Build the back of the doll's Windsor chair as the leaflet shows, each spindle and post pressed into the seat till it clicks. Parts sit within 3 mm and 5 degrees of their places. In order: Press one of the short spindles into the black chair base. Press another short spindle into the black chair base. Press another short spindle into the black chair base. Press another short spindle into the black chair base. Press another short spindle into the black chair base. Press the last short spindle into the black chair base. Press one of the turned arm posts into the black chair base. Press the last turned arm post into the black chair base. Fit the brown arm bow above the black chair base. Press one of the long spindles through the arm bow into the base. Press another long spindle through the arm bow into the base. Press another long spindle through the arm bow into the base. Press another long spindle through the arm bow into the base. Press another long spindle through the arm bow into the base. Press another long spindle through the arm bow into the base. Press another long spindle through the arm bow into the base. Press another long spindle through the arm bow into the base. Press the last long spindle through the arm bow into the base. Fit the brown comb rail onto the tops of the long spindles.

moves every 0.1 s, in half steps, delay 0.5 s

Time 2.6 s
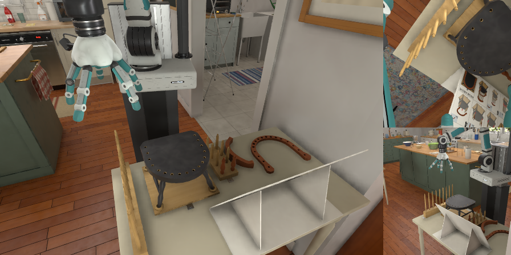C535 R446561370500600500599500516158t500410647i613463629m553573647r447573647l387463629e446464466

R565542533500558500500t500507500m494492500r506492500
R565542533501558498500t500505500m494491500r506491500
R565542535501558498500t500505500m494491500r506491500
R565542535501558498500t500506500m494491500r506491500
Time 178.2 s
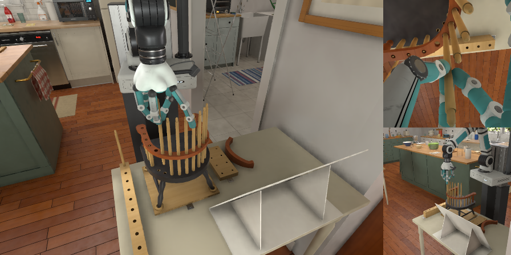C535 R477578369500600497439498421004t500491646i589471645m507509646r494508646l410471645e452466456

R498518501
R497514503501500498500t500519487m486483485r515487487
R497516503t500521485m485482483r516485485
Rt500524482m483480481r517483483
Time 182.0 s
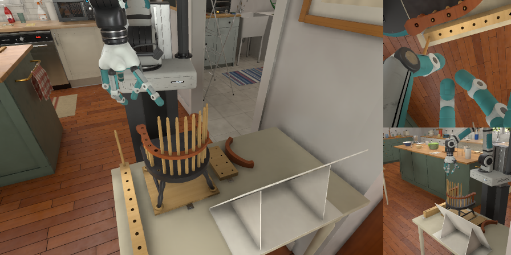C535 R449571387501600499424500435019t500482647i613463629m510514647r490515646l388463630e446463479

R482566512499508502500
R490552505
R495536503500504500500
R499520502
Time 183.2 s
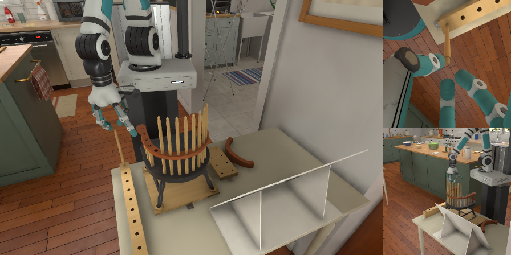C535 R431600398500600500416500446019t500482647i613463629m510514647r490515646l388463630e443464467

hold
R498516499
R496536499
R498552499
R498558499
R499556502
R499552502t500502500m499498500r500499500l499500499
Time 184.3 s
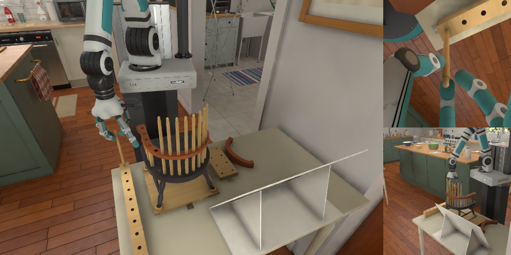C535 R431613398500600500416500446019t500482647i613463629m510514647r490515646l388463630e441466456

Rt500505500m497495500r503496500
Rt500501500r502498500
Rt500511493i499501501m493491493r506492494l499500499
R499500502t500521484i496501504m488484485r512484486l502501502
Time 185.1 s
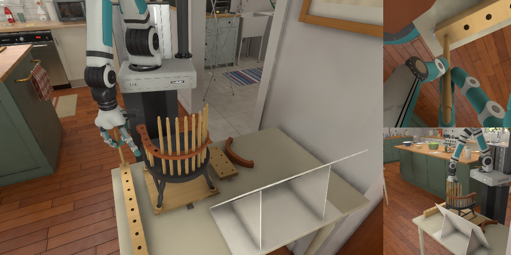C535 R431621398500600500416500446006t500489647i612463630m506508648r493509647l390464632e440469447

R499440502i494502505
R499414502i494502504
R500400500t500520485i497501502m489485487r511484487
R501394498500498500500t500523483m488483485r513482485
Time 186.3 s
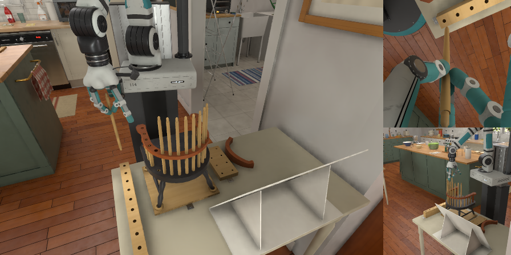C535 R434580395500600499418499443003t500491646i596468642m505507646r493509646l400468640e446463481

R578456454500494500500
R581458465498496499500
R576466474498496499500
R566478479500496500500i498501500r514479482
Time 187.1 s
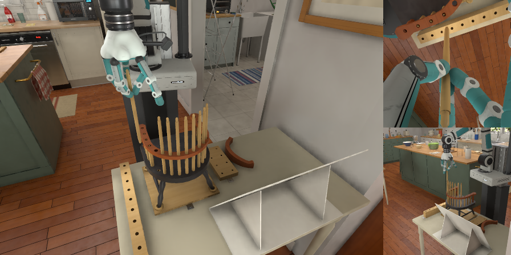C535 R464557373498600499422498437003t500491646i591470644m505507646r493509646l400468640e447463469

hold
R498498501
hold
R498504499501500498500
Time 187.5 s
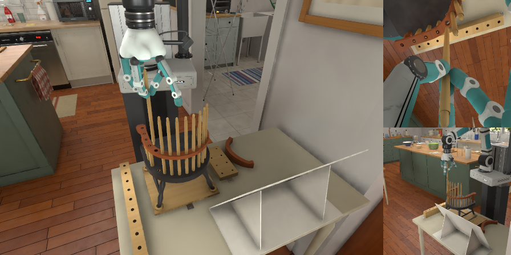C535 R472558371498600499424498435003t500491646i589471645m505507646r493509646l400468640e449464466

R498514499503500497500
R498520499
R498522499
R498516501
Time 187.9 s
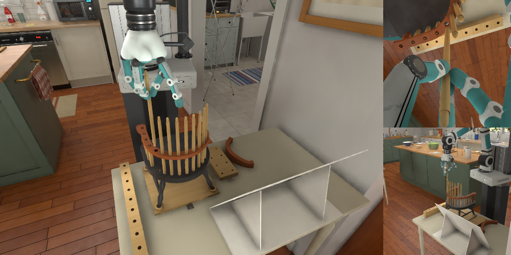C535 R472558371498600499424498435004t500491646i589471645m505507646r493509646l400468640e449464466

hold
hold
hold
hold
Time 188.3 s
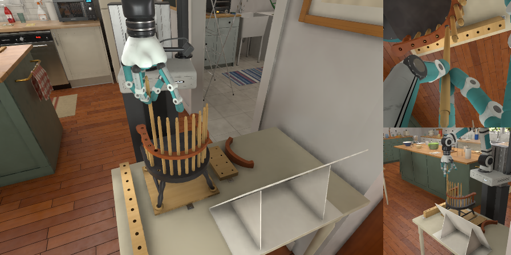C535 R472562371499600500424500435004t500491646i589471645m505507646r493509646l400468640e450464463

hold
hold
R495498503
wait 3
R497506503m491487490r510484487
R496512505
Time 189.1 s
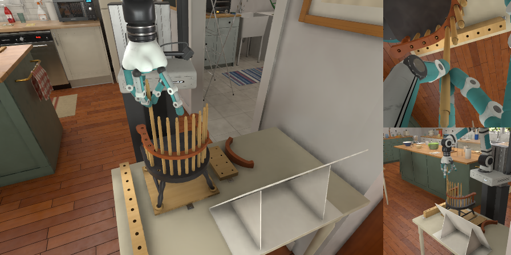C535 R472563371499600500424499435004t500491646i589471645m505507646r493509646l400468640e450464463

R497516503
R498516501
R498524501
R498536499502500501500
R499552502t499521486m489485489r512482486
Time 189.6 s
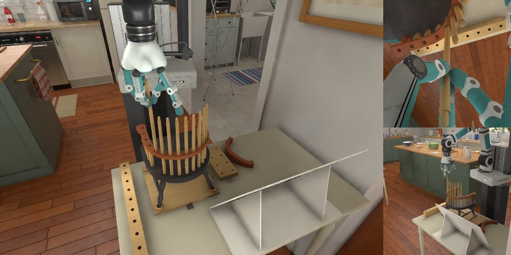C535 R471564371499600500424499435003t500491646i589471645m505507646r493509646l400468640e450464463

R500552500t499519488m491487491r511484488
R498550501t499519488
R498546501500500500500t499519487
R498538501
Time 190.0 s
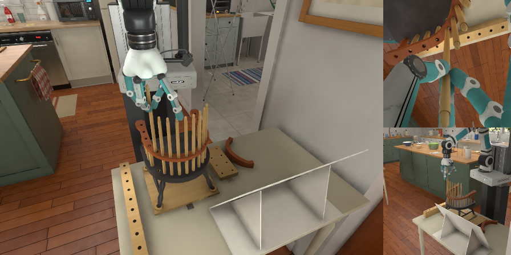C535 R471569371499600500424500435003t500491646i589471645m505507646r493509645l400468640e450465460

R498528501
R498524501
R498522501
R497518503
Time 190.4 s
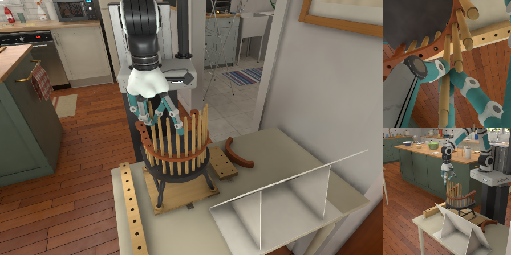C535 R472581371499600502424500435004t500491646i589471645m505507646r493509646l400468640e452467454

R497514503t499520486m490486489r512483486
R497516503t499522484m489484487r513481484
Rt499525481m488483485r515479482
R496500505t499526480m488484486r516478481
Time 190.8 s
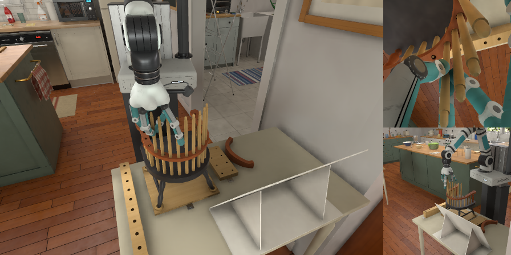C535 R472587371498600502424500435004t500491646i589471645m505507646r493509646l400468640e452467451

R496488505t499525481m487487488
R496486505t499525481r516478480
hold
hold
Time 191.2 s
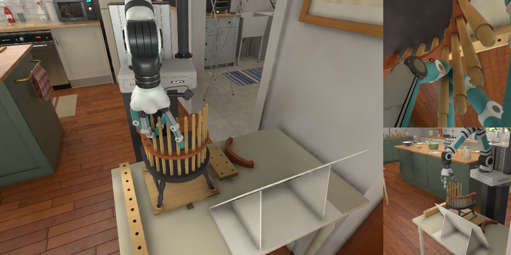C535 R472589370499600501424500435002t500492645i589471645m505504645r492508645l400468640e453468450

R495492503t499519486m489490491r513482485
R495494503t500507496m496497497r505493496
Rt500499500m500501500r500501500
Rm500501500
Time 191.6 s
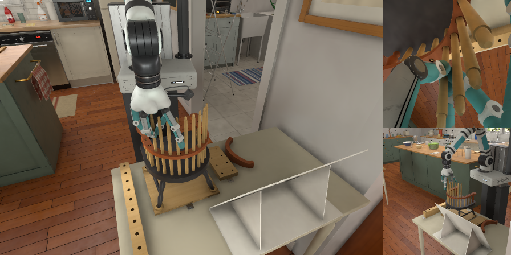C535 R472589370499600502424500435002t500492645i589471645m505504645r492509646l400468640e453468451

Rt500500499m500501499r500500499
Rt500500499r499500499
Rt500498499m501502499r498502500
Rt500495500i508497496m503506500r496505500l496499497
Rt500494500i513496492m503508500r498504500l494498495
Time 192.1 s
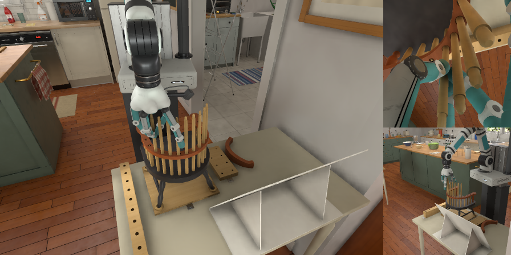C535 R472589371499600501424500435005t500490646i589471645m507505646r492510647l400468640e452468451

Ri513496492m502507501r499502500l491497492
R499482502498500499500t500498501i513496491l492497494
R497460503497500497500i512496491r501500501l493497494
R497430503m500500501l495498496
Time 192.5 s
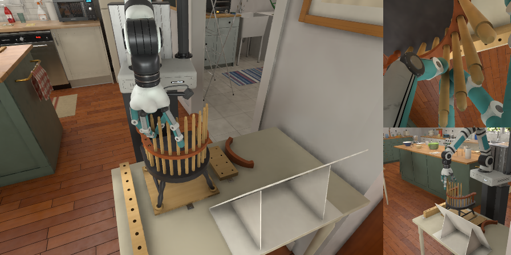C535 R472588371499600502424500435011t500487646i590471645m508508645r490512646l400468640e452468451

R497408503t500499500i506498495m501501501r500501500
R506406514500480500500t500495500m503504501r497503500l499500499
R518420530500454500500t500493500m504506500r496505500
R533456551500440500500t500494500r496505500
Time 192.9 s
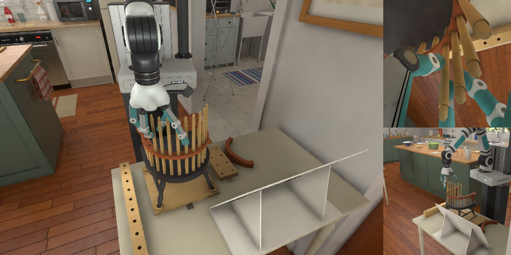C535 R472586371499600501424500435020t500482646i605466636m510514646r489515646l391465633e452467452

R548498572500434500500l498499498
R555528582502434499500
R556540580502440499500
R555546578500446500500l499500499
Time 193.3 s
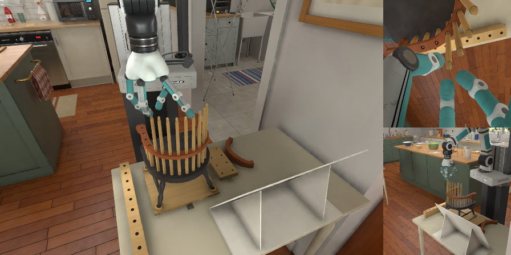C535 R474565374500600500436499423027t500478647i612463629m512517647r488517647l389464631e449464465

R555548578500448500500
R557548577501448498500
R558550573501448498500
R561550570502448499500l498499498
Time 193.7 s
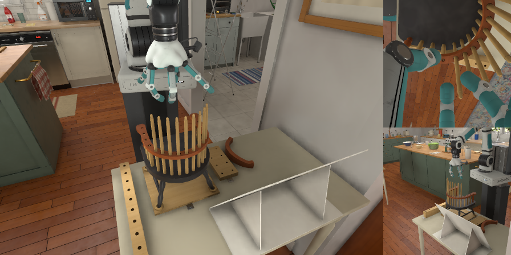C535 R486569390500600500480500402034t500475647i613463629m514520646r485520647l387463629e448463474

R564550568502448499500
R567550565501450498500
R569550563501450498500l499500499
R572548562502448499500
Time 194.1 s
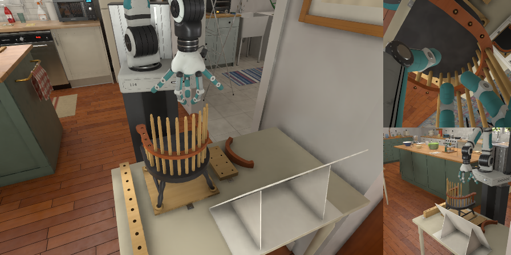C535 R499580407499600499520499402034t500475647i613463629m514520647r485520647l389464631e448463477

R572548560502448499500
R573550558501448498500
R573552556501448498500
R572558554501446498500l498499498
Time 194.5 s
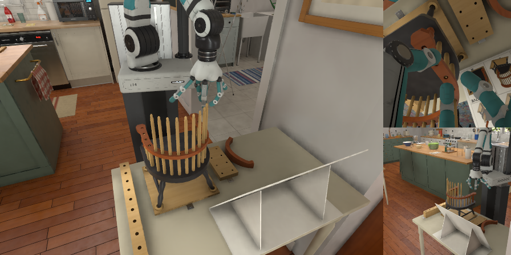C535 R514592422499600499557500418034t500475647i613463629m514520647r485520647l387463629e454463472

R567564550501446496500
R546578534501456496500
R517596513501472498500
R502604501502486499500
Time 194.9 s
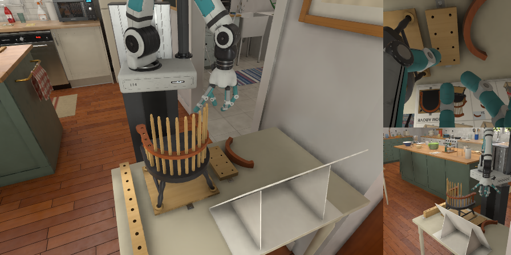C535 R530603435499600499585501447034t500475647i613463629m514520647r485520647l389464631e468466468

R499604498
R499592498
R498574499
R496554499
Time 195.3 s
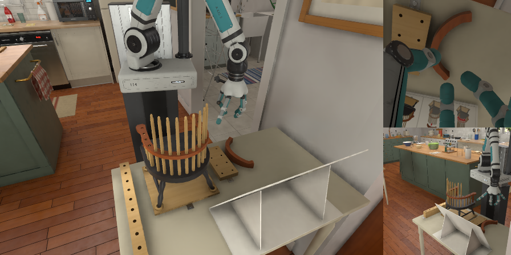C535 R540621443500600499597500477034t500475647i613463629m514520647r485520647l387463629e486474464

R498536499498500499500
R498518501
R498506501
hold
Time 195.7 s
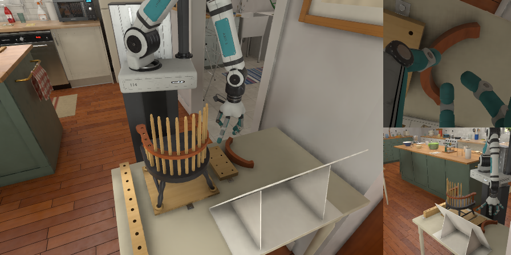C535 R541641443500600501598500479034t500475647i613463629m514520647r485520647l387463629e501486458

hold
hold
hold
R499516502
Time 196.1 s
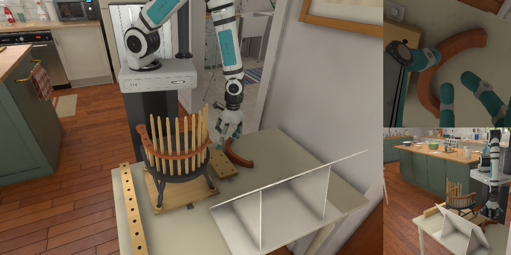C535 R541647443500600500598500479034t500475647i613463629m514520647r485520647l387463629e505489456

R499534502
R498542501
R498540499t500502500m499499500r501499500
R498534499t500505500m498496500r503496500
R498526499t500505500
R498514501t500505500m497496500r503496500
